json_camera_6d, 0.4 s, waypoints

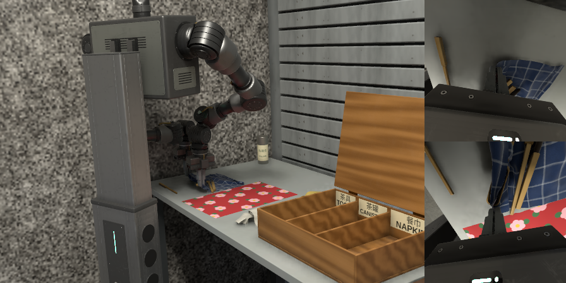R -46 174 2065, 3 96 26, 89 -14 43, 2. L -110 143 2239, 6 98 20, 89 -14 43, 2. Base. Camera 639, -6 -98 -21
{"right": {"position": [-0.046, 0.174, 2.065], "rotation": [-0.453, -0.221, 0.863, 0.891, -0.141, 0.432], "gripper": 0.002}, "left": {"position": [-0.110, 0.143, 2.239], "rotation": [-0.454, -0.157, 0.877, 0.889, -0.143, 0.435], "gripper": 0.002}, "base": [0.000, 0.000, 0.000]}

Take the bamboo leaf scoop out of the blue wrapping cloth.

{"right": {"position": [-0.049, 0.165, 2.068], "rotation": [-0.452, -0.221, 0.864, 0.891, -0.141, 0.431], "gripper": 0.000}, "left": {"position": [-0.115, 0.133, 2.241], "rotation": [-0.454, -0.157, 0.877, 0.889, -0.143, 0.435], "gripper": 0.000}, "base": [0.000, 0.000, 0.000]}
